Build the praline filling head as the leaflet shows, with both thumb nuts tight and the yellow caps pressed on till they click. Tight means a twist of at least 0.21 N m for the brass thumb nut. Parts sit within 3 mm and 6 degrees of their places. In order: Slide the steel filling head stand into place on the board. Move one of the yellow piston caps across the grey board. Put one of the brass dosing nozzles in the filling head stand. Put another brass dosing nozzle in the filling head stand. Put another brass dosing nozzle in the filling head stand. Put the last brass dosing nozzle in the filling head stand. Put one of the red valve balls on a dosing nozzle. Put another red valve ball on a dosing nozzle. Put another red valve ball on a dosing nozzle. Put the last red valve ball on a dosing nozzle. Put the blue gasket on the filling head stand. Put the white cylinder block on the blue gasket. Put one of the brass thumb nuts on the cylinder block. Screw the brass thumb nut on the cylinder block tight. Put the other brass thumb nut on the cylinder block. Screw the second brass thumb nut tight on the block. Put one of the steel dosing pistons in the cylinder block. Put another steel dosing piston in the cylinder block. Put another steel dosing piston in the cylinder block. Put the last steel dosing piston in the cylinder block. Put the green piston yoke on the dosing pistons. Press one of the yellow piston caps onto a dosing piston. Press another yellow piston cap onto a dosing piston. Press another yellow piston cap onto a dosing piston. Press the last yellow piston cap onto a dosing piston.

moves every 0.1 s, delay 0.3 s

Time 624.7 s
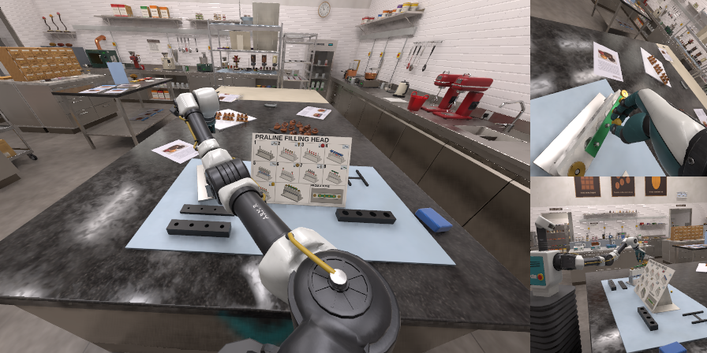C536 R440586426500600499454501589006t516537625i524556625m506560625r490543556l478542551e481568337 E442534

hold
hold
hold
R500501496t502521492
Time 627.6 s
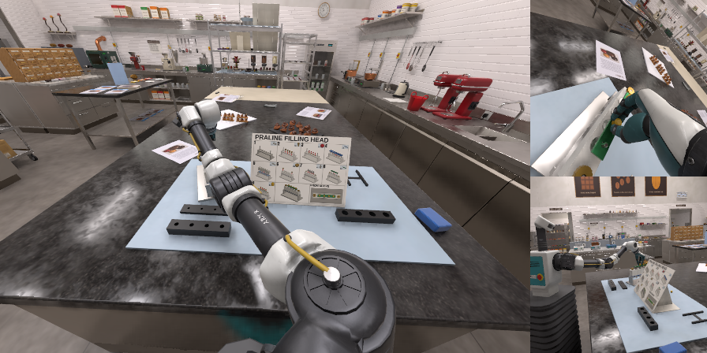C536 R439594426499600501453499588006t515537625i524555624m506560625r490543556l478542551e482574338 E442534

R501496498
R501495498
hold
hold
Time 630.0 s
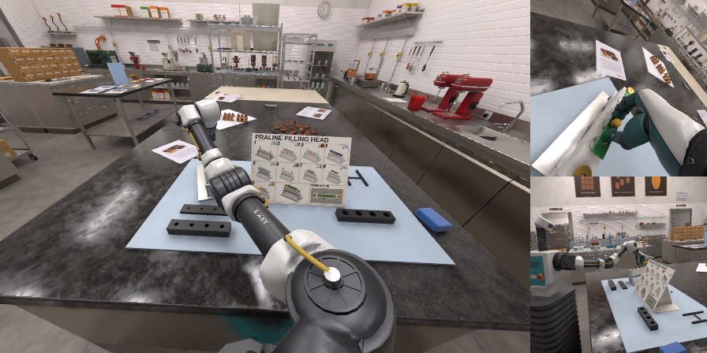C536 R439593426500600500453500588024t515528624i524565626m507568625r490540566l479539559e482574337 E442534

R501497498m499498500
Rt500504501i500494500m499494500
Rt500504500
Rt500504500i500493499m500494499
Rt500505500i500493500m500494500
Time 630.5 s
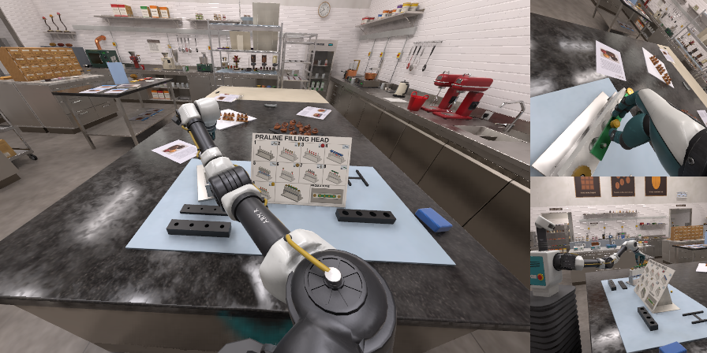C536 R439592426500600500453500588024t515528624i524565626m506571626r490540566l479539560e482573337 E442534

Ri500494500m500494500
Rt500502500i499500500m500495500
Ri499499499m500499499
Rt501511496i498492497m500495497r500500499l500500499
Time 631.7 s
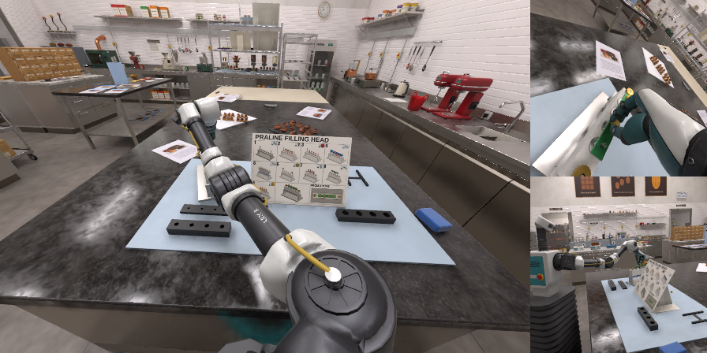C536 R439592426500600500453500588006t515536624i524553625m506561625r490540562l479540556e482573337 E442534

Rt501517494m500490496l500501498
Rr500501498l500501498
hold
R501499498i498493497r499501499l500501499
R501500498
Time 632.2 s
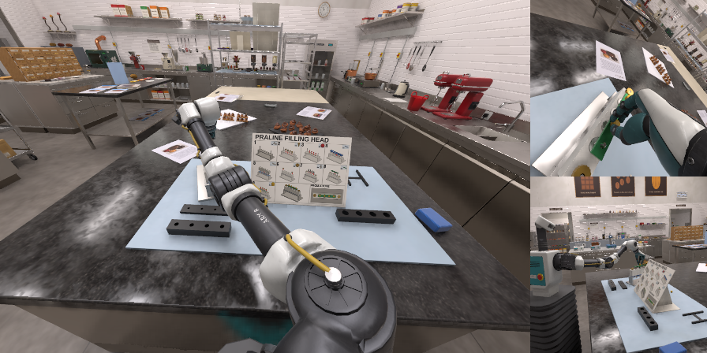C536 R439592426500600500453500588005t515536624i524552625m506561625r490541558l479541552e482573337 E442534

R501502498
R501503498t502519492i497493497m500489494r500501499
R501504499t502522491i497492497m500488494
R501505499t502524490i497491496m499486494r500501499
R501506499m499487494
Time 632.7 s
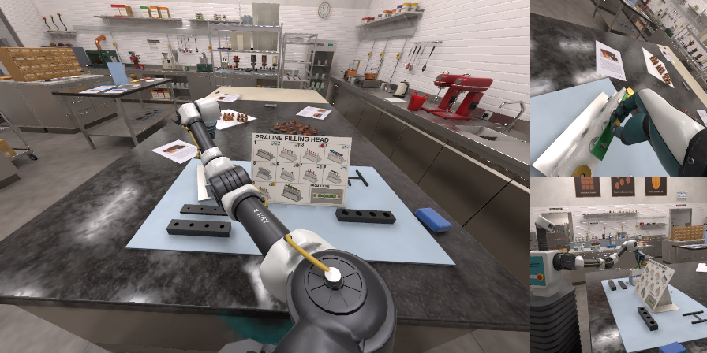C536 R439592426499600500453499588005t515536624i525552625m506561625r490542557l478542551e482574337 E442534

hold
R501506499i498493497m500486494
hold
hold
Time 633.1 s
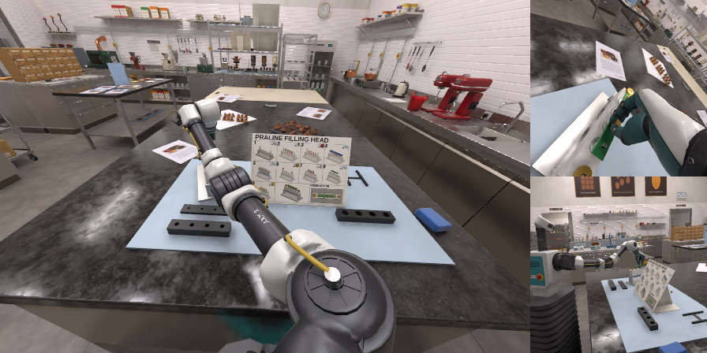C536 R439593426499600501453499588004t515537624i524550624m505561625r490543556l478542551e482574338 E442534

R501502499
R501499499
R501497499
R501495499
R501495498
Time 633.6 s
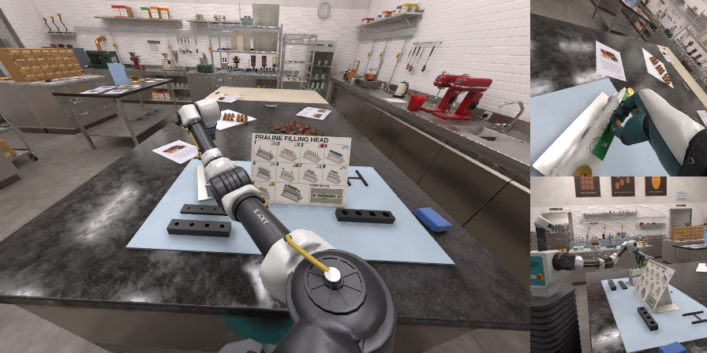C536 R439593426499600500453499588004t515537624i524550624m506561625r490543556l478542551e482574338 E442534

hold
hold
R500499498t501519492i498496498
R500502498t501515495i499498500m500487494
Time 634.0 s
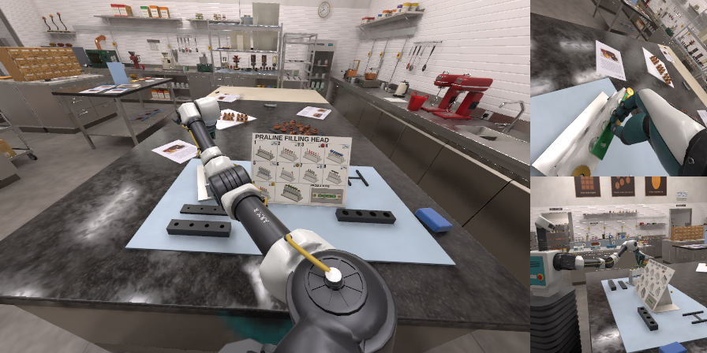C536 R439592426500600500453500588003t515538624i524550624m506562626r490543556l478542551e482573337 E442534

hold
Rt501518493i498496498m500486493
Rt501521491i498495498m499485493
Rt502523489i498495497m499484492
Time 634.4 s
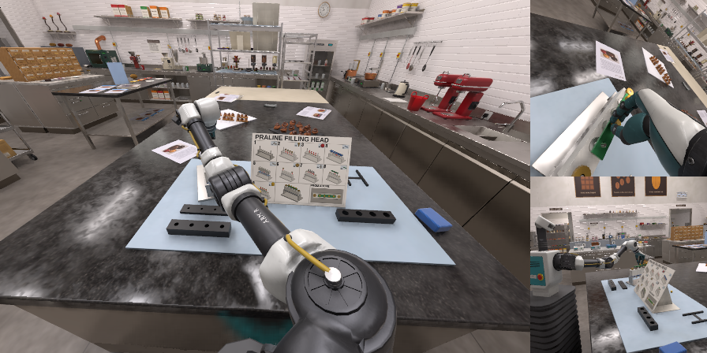C536 R439592426499600500453499588004t515537624i524550625m506562626r490543556l478542551e482574337 E442534

Rt502523490
Rt501515495i499497499m500489496
Rt500503499i500499500m500497499
R502500498t500498500i500501500m500501500
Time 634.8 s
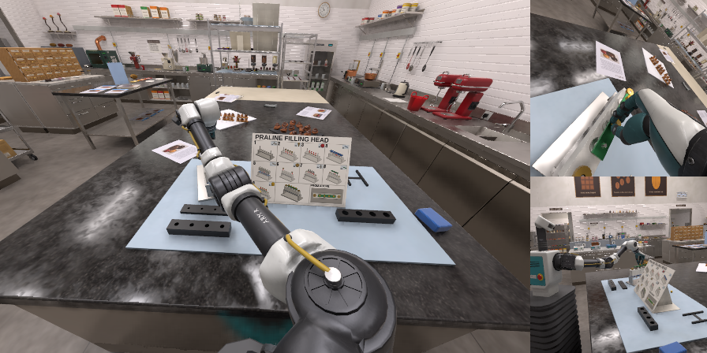C536 R439592426499600500453499588003t515538623i523550624m505562625r490543556l478542551e482573337 E442534

Rt500497500i500504500m500504500
Rt500494500i501509500m500507500r500500501l500500501
R501499499t500492501i501515501m501508500r500498504l501498503
R501495498t500495501i500516501m501502500r500499503l500499503
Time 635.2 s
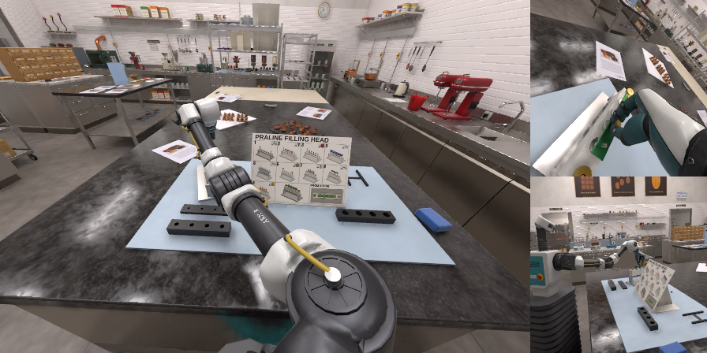C536 R439593426499600500453499588007t515535624i523551624m505564626r490543556l478542551e482574337 E442534

R500488498i499510500m501501500r500498506l501498505
R500483497i500502500m501499500l500499503
R500486497i500498501m501497500r500500504l500500503
Ri500497501m500497500r500500502l500500502
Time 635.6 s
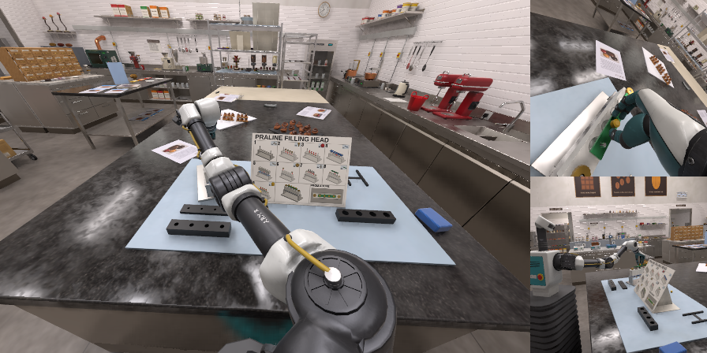C536 R439591426500600500453500588025t514528625i524568625m506568625r490541560l478540555e482573337 E442534

Ri500498500r500500502
Rr500500502l501500501
Rl501500501
R501498498t508503500i501507501m500502501r500500501
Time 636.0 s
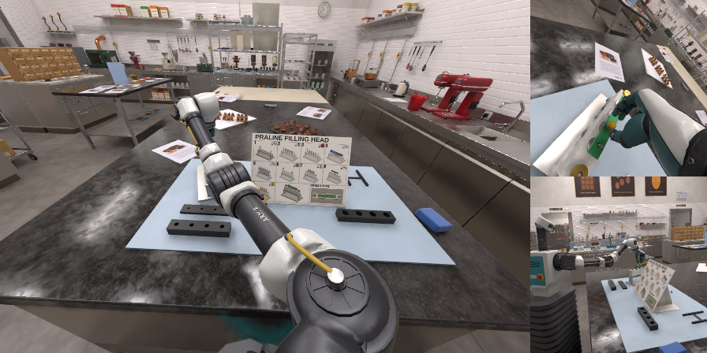C536 R439589426500600500453500588022t515528625i524565625m506565625r490540565l478539558e481571337 E442534

Rt533518495i502529500m500512503r500498509l500500502
Rt548537481i503554490m500545502r498512538l499501519
Rt541552465i502564473m499573486r493558552l491528543
Rt512555457i501546473m498565477r493600521l482570532
Rt490541467i500522482r495584494l481575506
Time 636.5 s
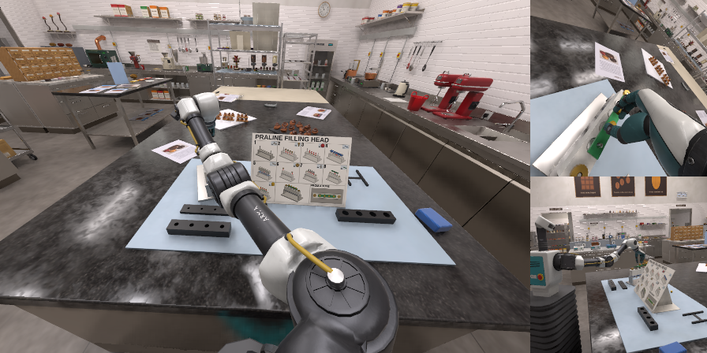C536 R439589426500600500453500588027t538538623i526585627m506574628r490539573l479539561e481571337 E442534

Rt492518484i500507493m499512490l488548486
Rt493505497i500499501m499500500r500508494l499513492
Rt497494508i501493507m500464519r501487509l501500501
Rt490488514i502480517m501412508r504435516l505469513
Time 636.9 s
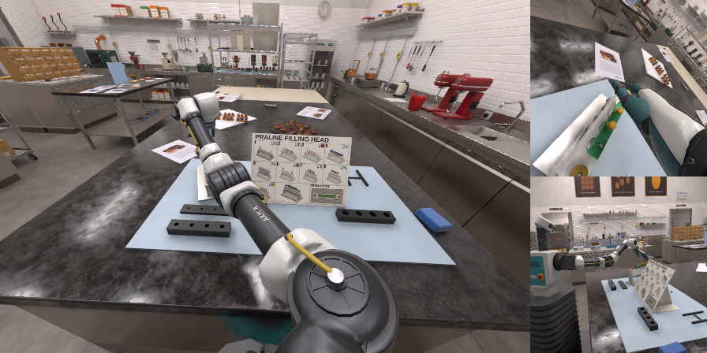C536 R439588426500600500453500588029t560601576i527642598m504648607r483638604l460614593e481570337 E442534

Rt483482516i502476518m501400464r507404482l513431499
Rt480485510m501437438r506422448l516428466
Rt484492503i500490505r504467447l509458454
Rt493495501i500492504l505491468
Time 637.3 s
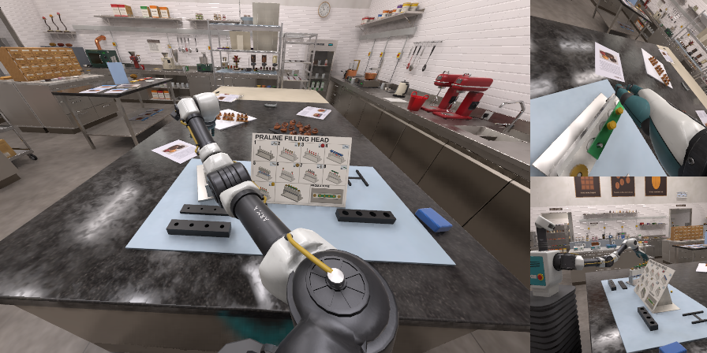C536 R439589426500600500453500588000t549589590i529624614m505558612r487569616l470579604e481571337 E442534

Rt497496501m500500495l503501487
Rt500497502r500501494l501501495
R500493498t500498501
R500485498t500499500l500500499
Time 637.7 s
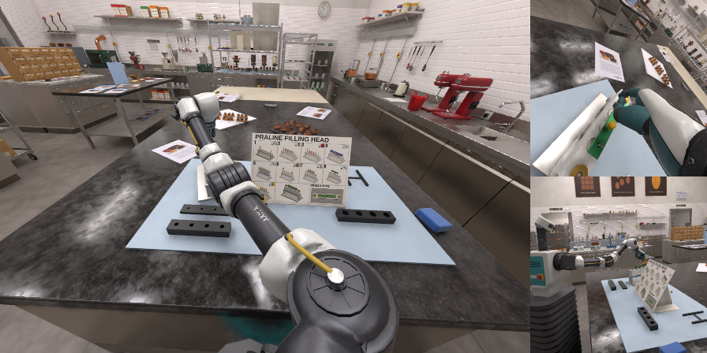C536 R439589426500600500453500588000t534580594i529611621m506540565r491536564l477537557e481571337 E442534

R501480497
R501479497t499500500
R501485498
R500491498
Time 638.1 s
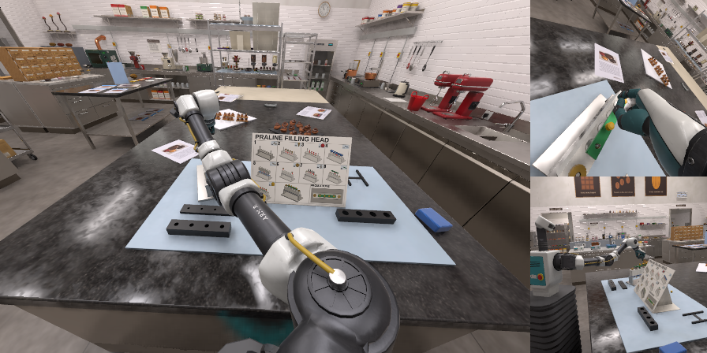C536 R439584426499600500453500588000t533578594i529610622m506540564r490537559l478537555e481567337 E442534

hold
hold
hold
hold
